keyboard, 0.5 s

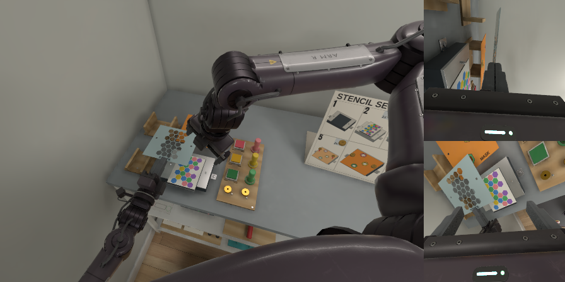R -24 461 337, -22 93 28, 68 35 -64, 110. L -173 595 367, 28 0 96, 0 -100 0, 0. Base. Head -18 52. Camera 1553, 0 79 61, 100 0 0

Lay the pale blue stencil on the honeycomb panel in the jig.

L> d48 f33 s73
